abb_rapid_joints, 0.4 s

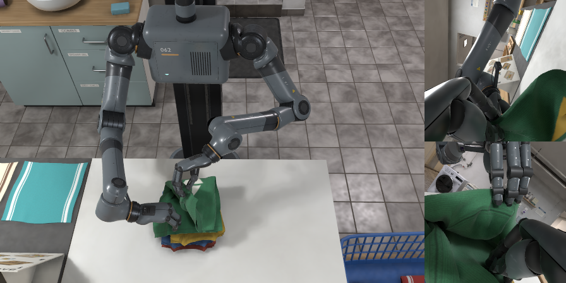R joints 38 15 -12 74 84 -84 -67, 604 -17 78, -2 45 -89, -4 89 45, 0, tips 15 50 122, 24 53 126, 6 53 126, -13 48 121. L joints 18 40 -36 129 34 -44 -29, 543 12 168, 67 -19 -72, -9 94 -33, 0, tips 15 -37 124, 24 -51 125, 6 -52 126, -13 -48 121. Torso joints 718. Base. Camera 1189 177 1284, -60 -6 -80, -6 100 -3
T_ROB_R: MoveAbsJ [38.5,15.4,-11.9,73.9,83.9,-84.0,-67.3], vmax, fine, tool0;
T_ROB_R: g_MoveTo 0.0;
T_ROB_R: Set_thumb [14.9,50.3,122.3];
T_ROB_R: Set_index [24.0,53.4,125.8];
T_ROB_R: Set_middle [5.6,53.2,125.7];
T_ROB_R: Set_ring [-12.6,47.8,121.3];
T_ROB_L: MoveAbsJ [18.1,39.6,-36.1,128.9,34.4,-44.0,-29.1], vmax, fine, tool0;
T_ROB_L: g_MoveTo 0.0;
T_ROB_L: Set_thumb [15.0,-36.9,124.1];
T_ROB_L: Set_index [23.8,-51.1,125.1];
T_ROB_L: Set_middle [5.6,-52.1,125.7];
T_ROB_L: Set_ring [-12.6,-47.8,121.0];
Set_torso [717.6];
Set_base [0.0,0.0,0.0];

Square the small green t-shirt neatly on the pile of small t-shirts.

T_ROB_R: MoveAbsJ [37.9,16.5,-11.0,74.0,84.5,-85.2,-67.9], vmax, fine, tool0;
T_ROB_R: Set_thumb [23.2,83.8,102.4];
T_ROB_R: Set_index [22.1,26.5,112.0];
T_ROB_R: Set_middle [5.6,39.5,118.2];
T_ROB_R: Set_ring [-13.1,47.9,121.3];
T_ROB_L: MoveAbsJ [18.2,39.5,-36.1,128.8,34.4,-44.0,-29.1], vmax, fine, tool0;
T_ROB_L: Set_thumb [22.7,-77.5,103.1];
T_ROB_L: Set_index [21.8,-26.1,112.1];
T_ROB_L: Set_middle [5.6,-38.3,117.9];
T_ROB_L: Set_ring [-13.1,-48.2,120.9];
